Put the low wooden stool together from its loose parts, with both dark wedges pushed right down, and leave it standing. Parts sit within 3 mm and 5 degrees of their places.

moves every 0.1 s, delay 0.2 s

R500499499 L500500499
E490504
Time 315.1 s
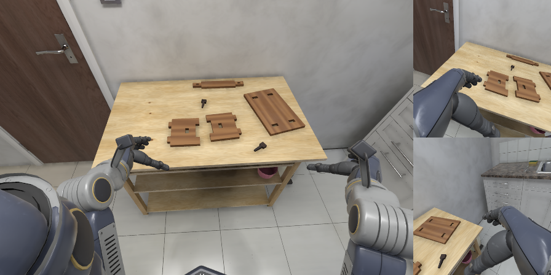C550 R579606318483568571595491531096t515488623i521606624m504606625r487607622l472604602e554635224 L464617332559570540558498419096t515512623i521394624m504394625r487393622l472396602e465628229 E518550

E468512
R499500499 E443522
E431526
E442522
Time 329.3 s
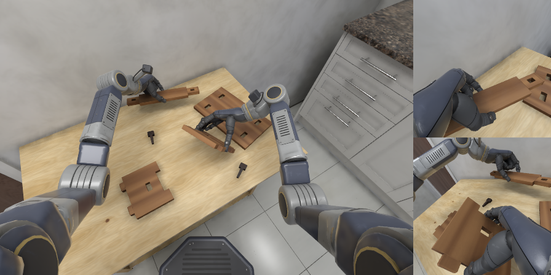C557 R506640338448554434428513568096t515487622i521611622m504610623r488610620l472603603e557623280 L457647395550586504511498401029t520484624i513424625m506455563r490457556l478458551e430615290 E500557

R519497505481522503500 L513496487500511499500e496499500
R519498506481522503500 L513496487500510499500e499499500
R518500506481521503500 L514497487500510500500
R517500506480521503500t498533503m500485502 L515498487501510500500t505462488i501538486
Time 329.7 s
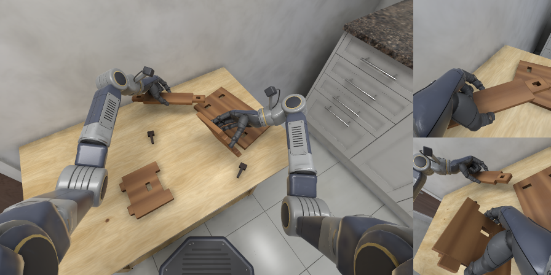C557 R513638341424533444453532582096t515487622i521611622m504610623r488610620l472603603e558626273 L463646390551586496495498400029t516484624i520424626m506455563r490457556l478458551e428615289 E500557

R516501506480521503500 L516499487501510500500
R515502505480520504500 L516499486500511500500
R514502505479520504500 L516498487500511500500
R512502506479520504500 L516498487501510500500
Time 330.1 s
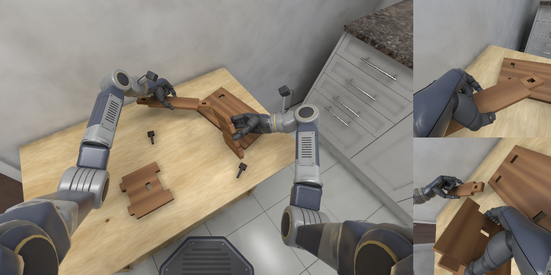C557 R520638345408514464477555580096t515487622i521611622m504610623r488610620l472603603e557629267 L469645384549586489480499402029t519484624i513424625m506455563r490457556l478458551e429615288 E500557

R511503507479519504500 L516498488501509500500
R509503506478518504500t498532503m501485502r500491502 L515499489500508500500t500462488
R506502506478518504500 L513497491500507500500
R504503506477518503500 L512497492500506500500
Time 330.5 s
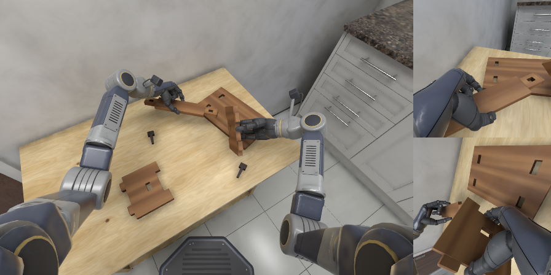C557 R525639349400501491495578562096t515487622i521611622m504610623r488610620l472603603e556630262 L476645379547587483466500406029t519484624i514424625m506455563r490457556l478458551e430616288 E500557

R502503507477518503500 L511498493501504500500
R501503507477517503500 L509499494
R498503506477516503500 L509499495
R496502506479515502500t497531503i500471506r501492502 L509499495t499462488
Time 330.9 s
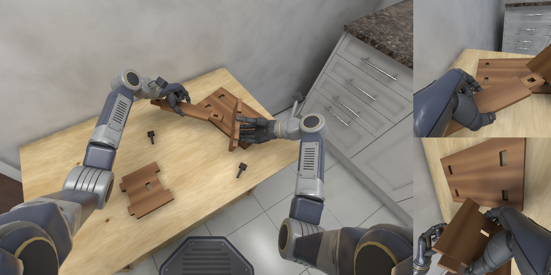C557 R527640354402497519503595532096t515487622i521611622m504610623r487610620l472603603e555631260 L481645376545587480458500409029t519484624i514424625m506455563r490457556l478458551e431616288 E500557

R496501505483512501500 L508499495
R496500503487508501500 L507499496
R497500501492504501500 L505499497
hold
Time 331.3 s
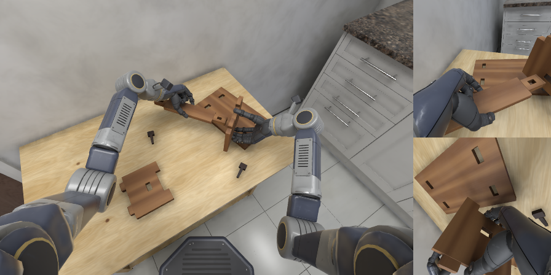C557 R526642357408503539504600503096t515487622i521610622m504610623r488610620l472603603e554631261 L485645374545587480459500409029t517484624i514424625m506455563r490457556l478458551e432617287 E500557

hold
Rt498530503
hold
R500499499500501500500
hold
R500499499
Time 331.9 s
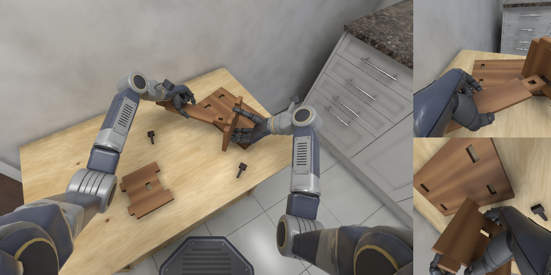C557 R525642358409504540503600498096t515487622i522610622m504610623r488610620l472603603e554630262 L486645374545587480459500409029t516484624i514424625m506455563r490457556l478458551e433617287 E500557

L499499498
hold
hold
L500499499t500462489
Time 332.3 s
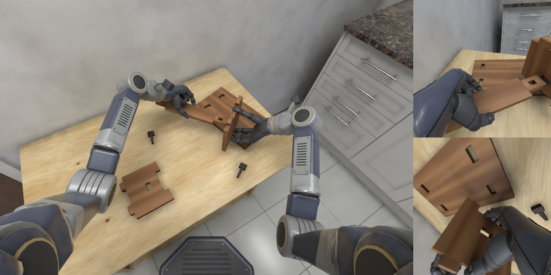C557 R525642358409504541503600498096t515487622i522610622m504610623r488610620l472603603e554630262 L485645374545587480459500409029t516484624i514424625m506455563r490457556l478458551e433617287 E500557

Rt499530503i499471506m500484502r500491503
L502500497499500499500
L504500494499501499500
Rr500490503 L505500494t504462488
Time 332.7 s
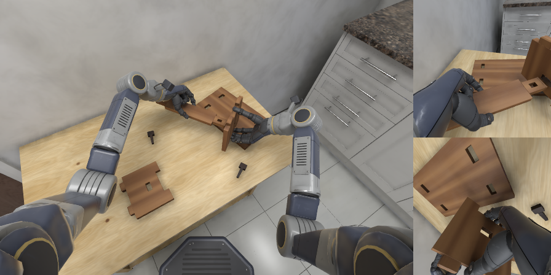C557 R525642358409504541503600498096t515487622i521610622m504609624r488610620l472603603e554630262 L485645374546587480459500409029t513484624i514424625m506455563r490457556l478458551e433617287 E500557

L504499496
L504499497
L504499497
L505499497
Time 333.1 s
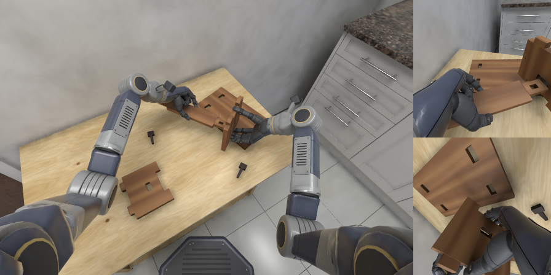C557 R525642358409504541503600498096t516487622i521610622m504609624r487609621l472603603e554630262 L487645372546586478458500409029t512484624i514424625m506455563r490457556l478458551e433618286 E500557

L506499496t506462488
L513499493
L519499490
L523499488
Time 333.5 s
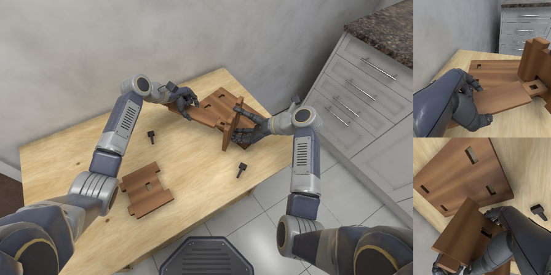C557 R526642358409504541504600497096t516487622i521610622m504609624r487609621l472603603e554630262 L489645371546586479458500409029t512484624i514424625m506455563r490457556l478458551e434619286 E500557

Rt496530503i499470506r501489503 L524500488t512462489
L520501490
L516500491
L510500494
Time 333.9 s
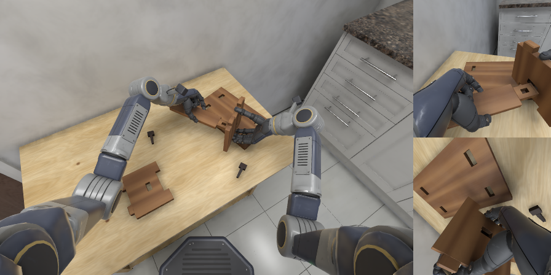C557 R527642358409505542504600497096t516486622i521610622m504609624r487609621l472603603e554630262 L496645368546587479459500409029t510485624i514425625m506455563r490457556l478458551e435620285 E500557

L506500496i506536487
L505500496
Lt510461488
L504500496
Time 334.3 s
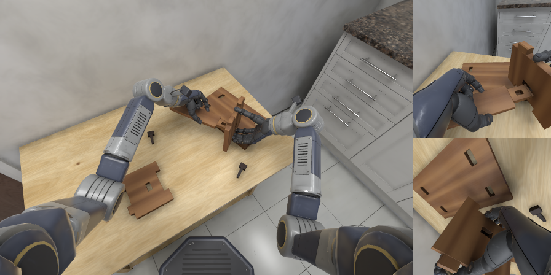C557 R526642358409505541504600497096t516486622i521610622m504609624r487609621l472603603e554630262 L498645367546586479458500409029t511485624i519425625m506455563r490457556l478458551e436620284 E500557

L500500498t512461488i497536487
L495500500
L494499501498499500500t512461488i496537486
L496498501497497500500
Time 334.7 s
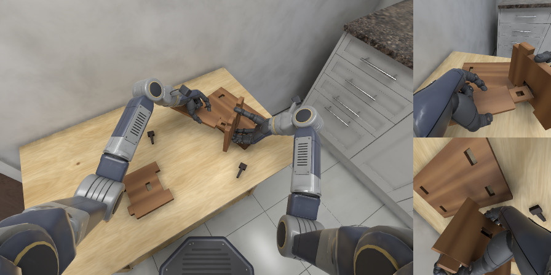C557 R526642357409505541504600497096t515486622i521610622m504609624r487609621l472603603e554630262 L497645368546586479459500409028t513484624i527426626m506455563r490457556l478458551e436620284 E500557

L497497503496496500500t514461487i495538485
L497497503496496500500t507461488i505535488
L498498501498497500500t499461488i506534489
Rt496531503i500470506m501485502r501490503
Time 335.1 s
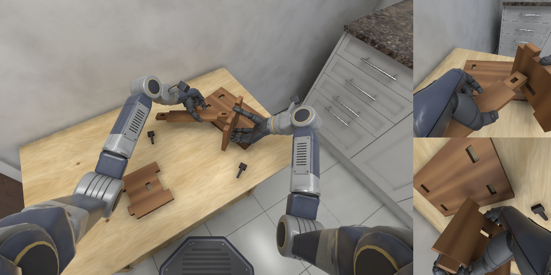C557 R525642358409504541503600498096t515486622i521610622m504609624r487609621l472603603e554630262 L496644369547585477463495407029t527484624i514426625m506455563r490457556l478458551e436619285 E500557

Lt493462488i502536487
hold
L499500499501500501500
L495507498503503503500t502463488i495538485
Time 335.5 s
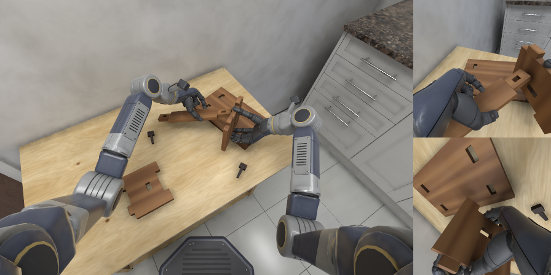C557 R525642358409504541503600498096t515486622i521610622m504609624r488609621l472603603e554630262 L495644369548585477464494407029t523484624i522424626m506455563r490457556l478458551e436619286 E500557

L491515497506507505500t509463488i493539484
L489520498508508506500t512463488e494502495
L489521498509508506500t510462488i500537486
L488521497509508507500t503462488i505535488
